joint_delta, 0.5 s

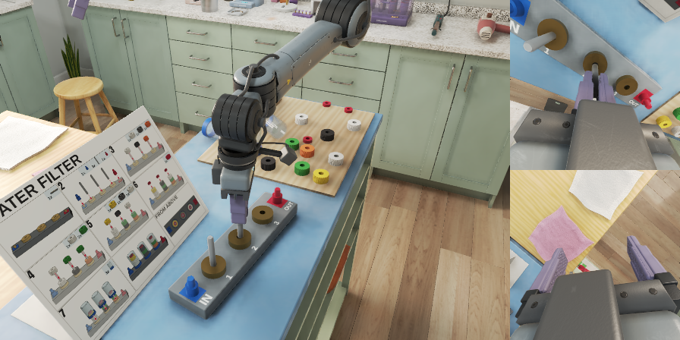R joints -8 2 12 128 23 -92 -17, 429 -382 353, 46 -14 -88, -29 -96 0, 94. L joints 7 -2 8 76 19 -82 -75, 460 305 104, 1 -1 -100, -75 -66 0, 11. Torso joints 757. Base. Camera 839 780 638, -54 -61 -58, -74 67 -1

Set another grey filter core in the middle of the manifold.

R499499503502500499497500 L507491511441502546491489 B500500500
